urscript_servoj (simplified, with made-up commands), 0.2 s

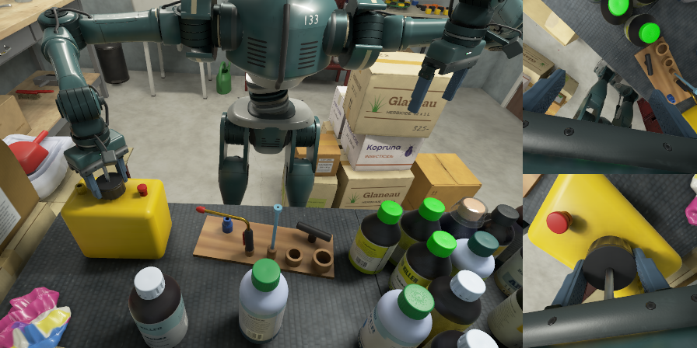R joints 85 80 -94 110 -94 82 156, 388 -396 219, 0 0 -100, 82 -58 0, 59. L joints 121 73 -90 122 -66 110 -95, 326 307 439, 1 0 -100, 52 -85 0, 110. Torso joints 444. Base. Camera 908 -79 731, -75 5 -66, 1 100 6
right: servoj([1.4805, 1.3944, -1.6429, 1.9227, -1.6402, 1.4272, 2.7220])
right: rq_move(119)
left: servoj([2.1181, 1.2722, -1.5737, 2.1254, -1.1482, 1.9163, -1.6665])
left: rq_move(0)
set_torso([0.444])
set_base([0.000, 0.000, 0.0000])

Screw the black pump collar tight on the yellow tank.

right: servoj([1.4626, 1.3889, -1.6345, 1.9122, -1.6378, 1.4240, 2.9435])
right: rq_move(141)
left: servoj([2.1178, 1.2686, -1.5741, 2.1227, -1.1482, 1.9162, -1.6657])
set_base([0.000, 0.000, -0.0001])
